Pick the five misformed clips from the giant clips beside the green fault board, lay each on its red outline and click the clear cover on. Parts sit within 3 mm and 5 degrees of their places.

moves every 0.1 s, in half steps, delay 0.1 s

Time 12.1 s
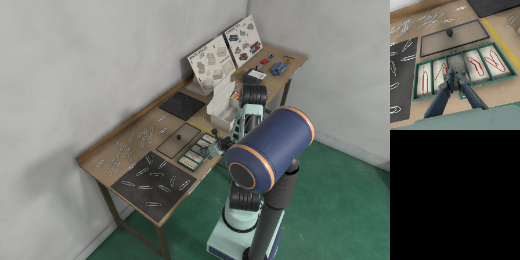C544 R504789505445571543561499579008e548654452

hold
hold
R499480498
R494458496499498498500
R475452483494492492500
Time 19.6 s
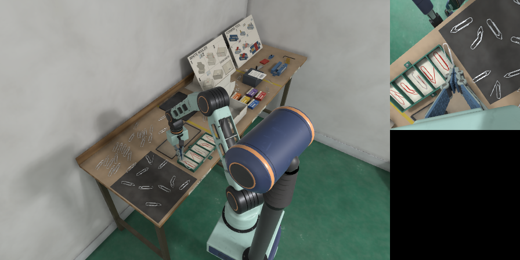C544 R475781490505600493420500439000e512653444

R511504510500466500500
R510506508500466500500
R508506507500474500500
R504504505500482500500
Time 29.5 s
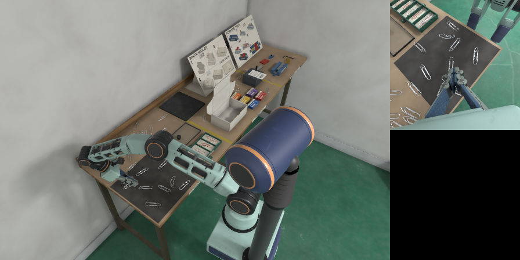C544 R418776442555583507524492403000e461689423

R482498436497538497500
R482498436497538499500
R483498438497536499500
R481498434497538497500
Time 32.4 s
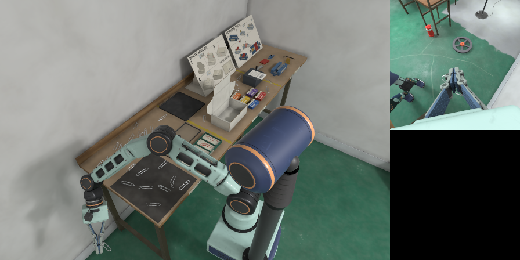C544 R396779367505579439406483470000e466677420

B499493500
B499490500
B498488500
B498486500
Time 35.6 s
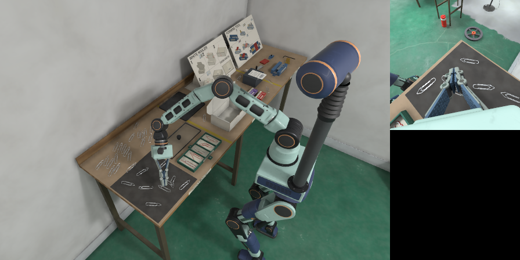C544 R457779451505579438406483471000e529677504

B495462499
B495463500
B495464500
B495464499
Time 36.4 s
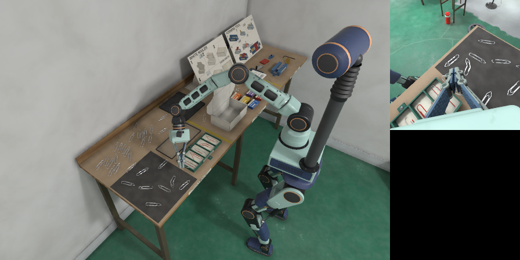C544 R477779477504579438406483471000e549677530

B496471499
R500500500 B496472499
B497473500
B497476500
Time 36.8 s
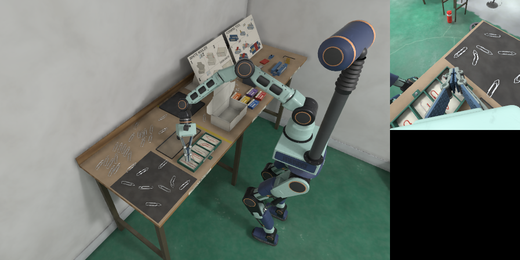C544 R485779487504579438406483471000e556677540

B497477500
B497479500
B497480500
B498482499
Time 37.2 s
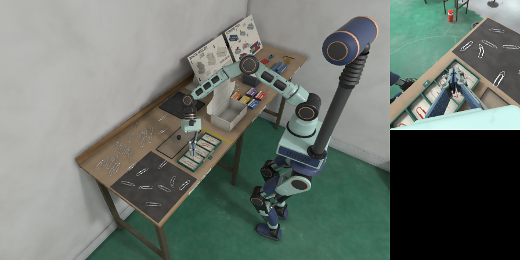C544 R491779495504579438406483471000e562677548

B498485499
B498487500
B498489500
B499490500
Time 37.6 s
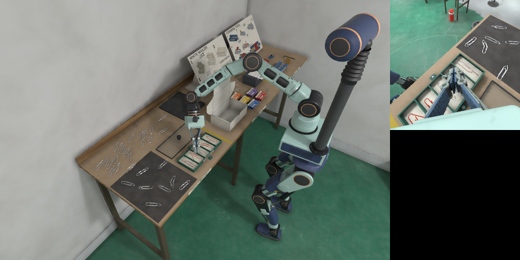C544 R495779501504579438406483471000e566677552

B499492500
B499495500
B500497500
hold
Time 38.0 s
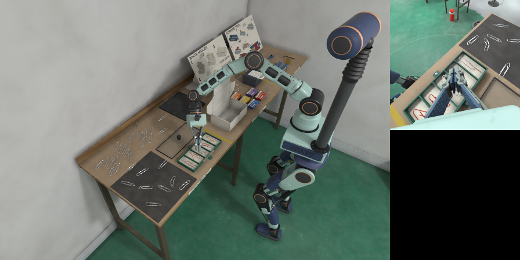C544 R497779503504579438406483472000e568677555

hold
hold
R498502496
R490510487500498500500
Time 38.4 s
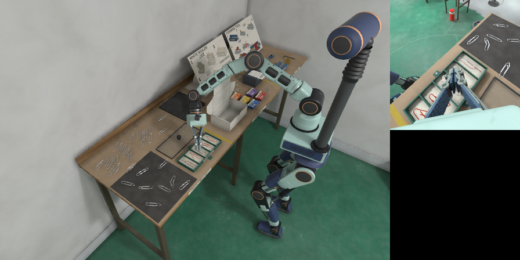C544 R497779503504579438406483471000e567677554

R481518473502496499500
R479528468
R480534470503498501500
R488532483
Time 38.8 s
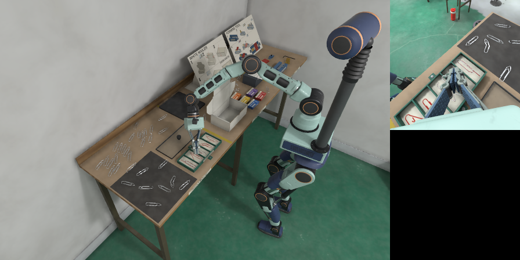C544 R493783498506579439406484469000e562683550

R496522495
R500510500
hold
hold
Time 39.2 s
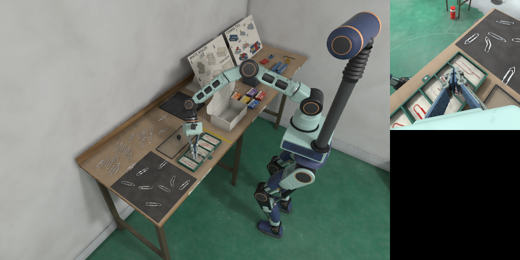C544 R492787496506580440407483469000e561685549

hold
R500500500500500500510
R500500500500500500503
hold
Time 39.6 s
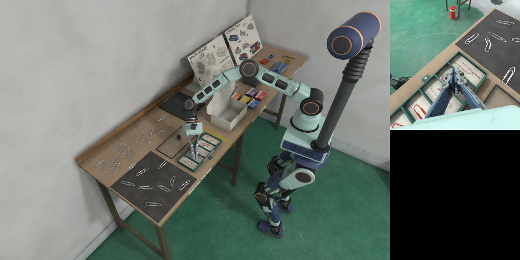C544 R492787496506580440407483469010e562685549

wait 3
R500500500
hold
hold
R500478500500498500492
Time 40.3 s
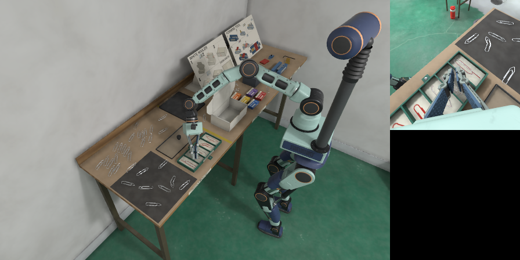C544 R492787496506580440407483469008e561685549

R504458505499496498500
R516454526500486496500
R531464545503476492500
R539482557505468491500
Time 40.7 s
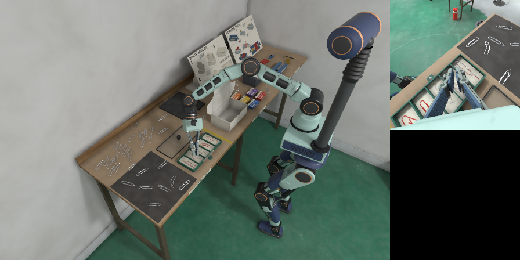C544 R495779500512580441409485462008e563682550

R544502563504464489500
R545516565504464489500
R546520567506464489500
R544520563507464490500
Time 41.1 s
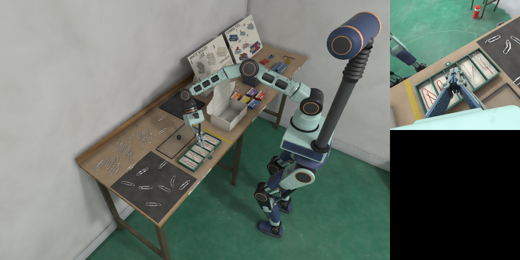C544 R504780514532580449421493439000e561687551

R542520558507466492500
R534518546506474493500
R522512530505482496500
R511506515
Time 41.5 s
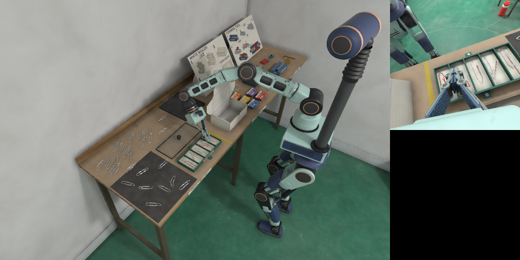C544 R512783525546580461435500424000e560691550

R502502504502496499500
hold
hold
hold
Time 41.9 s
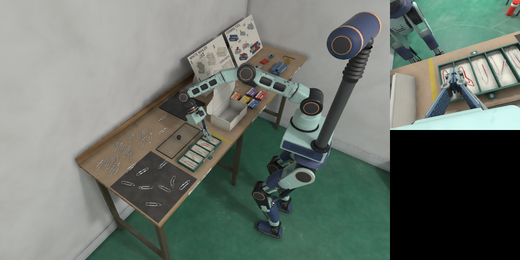C544 R513784526547580463438501422000e559691550

B501504500
B501510500
B502517500
B503524500
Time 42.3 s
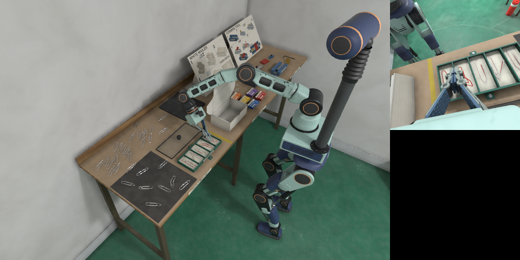C544 R511784524547580463438501422000e557691547

R500500500 B504529499
B504531499
B504532500
B504532500
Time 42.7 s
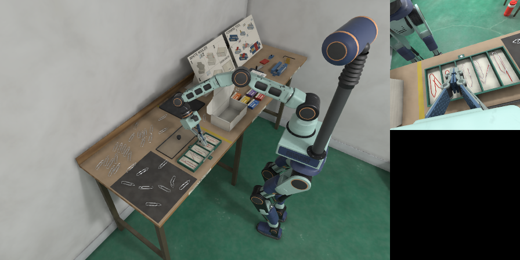C544 R503784514547580463438501422000e549691536

B503530499
B503526499
B503520500
B502514500
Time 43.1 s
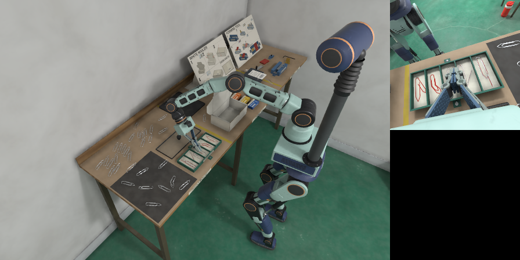C544 R496784504547580463438501422000e542691527

B501507500
hold
hold
hold
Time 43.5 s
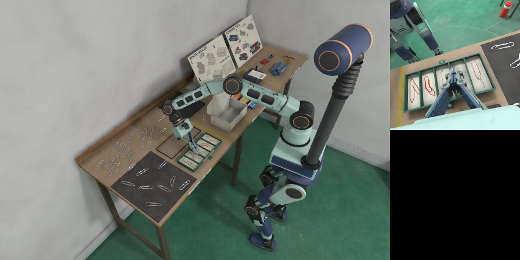C544 R494784502547580463438501422000e540691525

hold
R500502500
R502514499
R504528500
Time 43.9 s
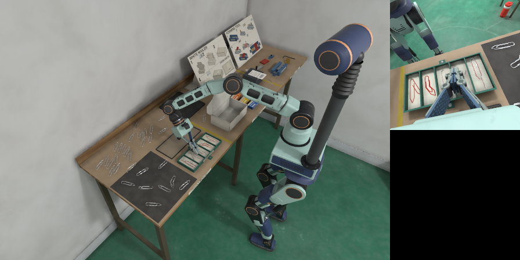C544 R494785502547580463438501422000e540692526

R503528501
R500520500
hold
hold
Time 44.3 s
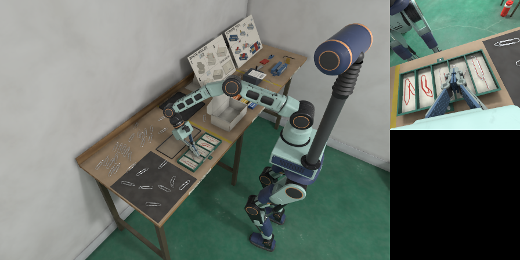C544 R494789502548580463438501422000e540694526

hold
R500502500
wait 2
R499502498500498500500
R498502496500496500500
R498502495500496500500
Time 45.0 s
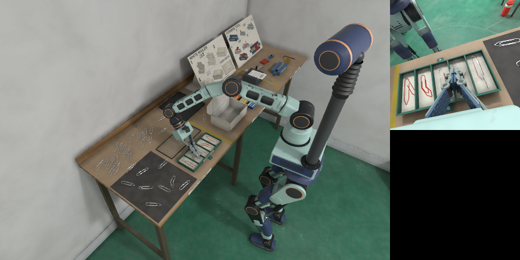C544 R494789501548580464439501421000e539695525

R498502495500496500500
hold
R499500498
R499488498
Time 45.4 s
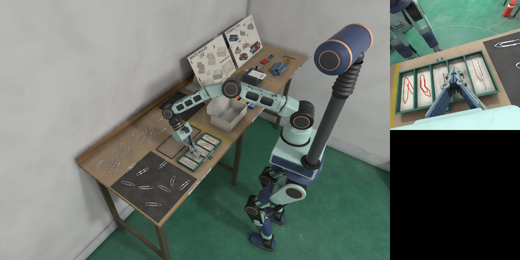C544 R494789501549580465440501420000e539695524

R499476498
R500470500
R500474500
R500484500
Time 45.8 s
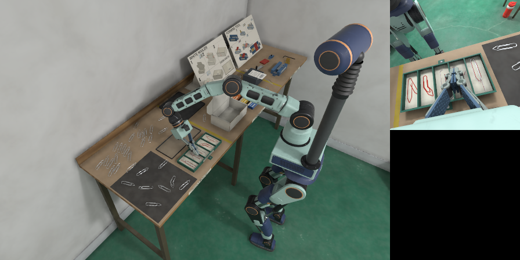C544 R494784501548580465440501420000e540692524

R500494500
hold
hold
R501478502500498500523
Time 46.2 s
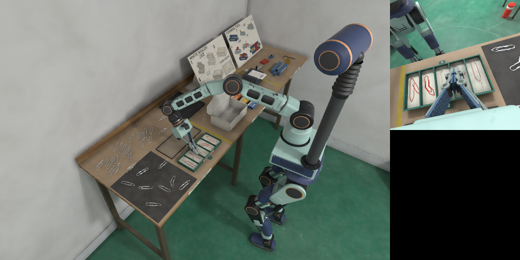C544 R494783501549580465440501420000e540691524

R502454505
R511434524501494502500
R522424543503488503500
R531424563505482506500
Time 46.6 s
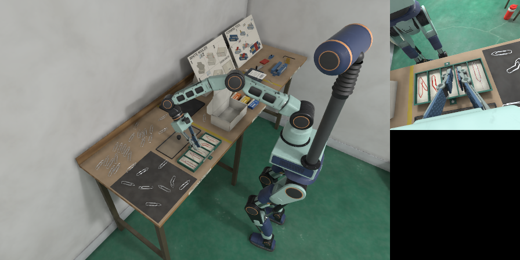C544 R496770506549581468444501417023e544682525

R536434576503476507500
R537438582503476507500
R537438582505476506500
R538440579505476506500
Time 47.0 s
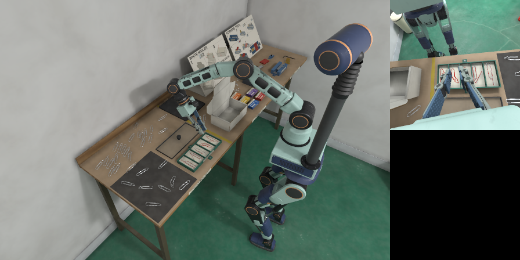C544 R504755523548585479459501409023e553668529

R539440581503474507500
R539438581503474507500
R539438581503476507500e547460516
R536438580502476505500
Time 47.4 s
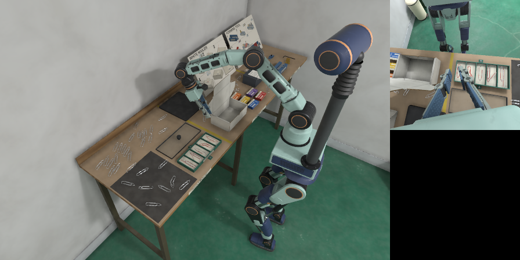C544 R513742541546588490477501403023e565658532

R536438580501476506500
R536438580501476508500
R539438581501476508500
R540442583501476508500
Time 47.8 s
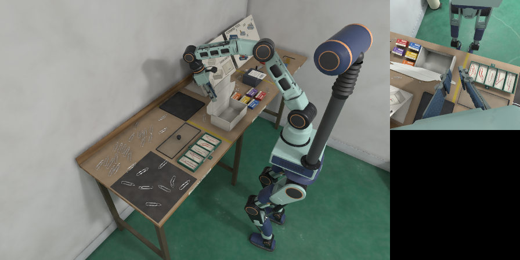C544 R522728559541591498495500400023e575650533

R539450586501476508500
R541466591500472509500
R546484596500470509500
R546496598500472511500
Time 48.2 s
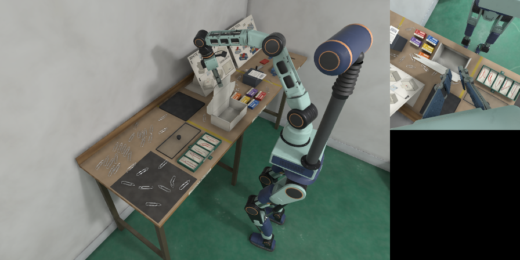C544 R531720579534594506516500401023e585645536

R544500597499472512500
R544500597498472510500
R544502597498472510500
R546502596498470510500e537504534
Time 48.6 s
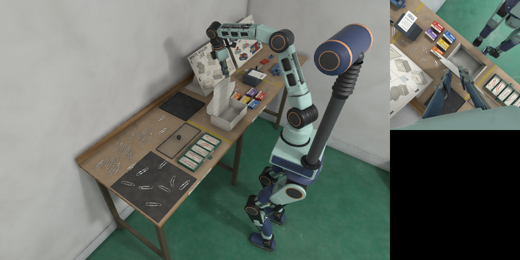C544 R541720600525596510537500407023e594644541

R546502598496470511500
R546506598496472511500
R545516594495472509500
R541540585497474508500
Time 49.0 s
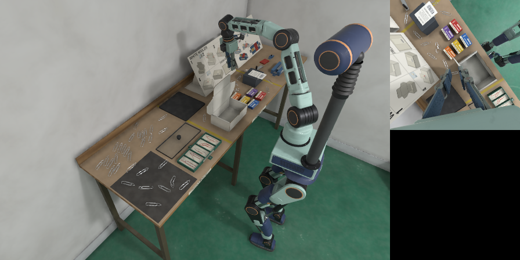C544 R552722622515598510557499418023e600648551

R534566575497478508500
R531582563498482505500
R525588555497484503500
R520596544499486503500
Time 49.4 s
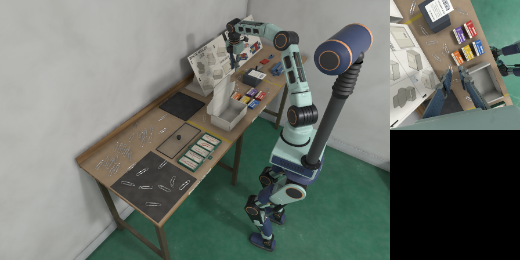C544 R559738636510599508568499427023e604656561

R516602535499490503500
R515602528499492503500
R512604527500492504500
R512598526500492504500e510546537
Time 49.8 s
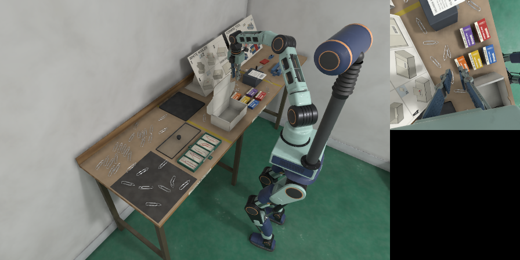C544 R562761643507599507573500432023e605666569

R513592525499492503500e509550535
R509570520e505540526
R505548511501496502500
R502522505
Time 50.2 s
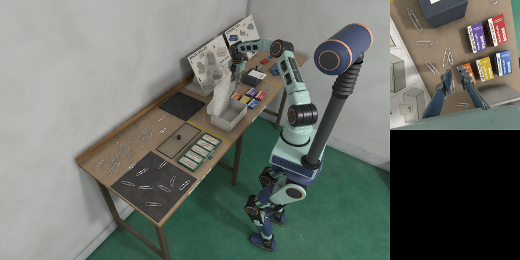C544 R564777648506600506577500436023e606675576

hold
hold
hold
R502512510
